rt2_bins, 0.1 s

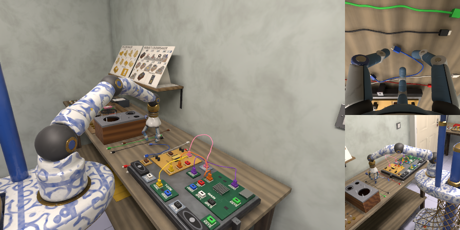R 593 307 49, 0 1 -100, 87 -50 0, 51, tips 0 -40 147, 27 16 146, -26 15 146. Base. Camera 17 -637 588, 57 75 -33, 80 -60 2

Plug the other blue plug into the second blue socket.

0 129 129 125 131 131 128 176 128 128 128 128 128 128 128 128 128 128 128 128
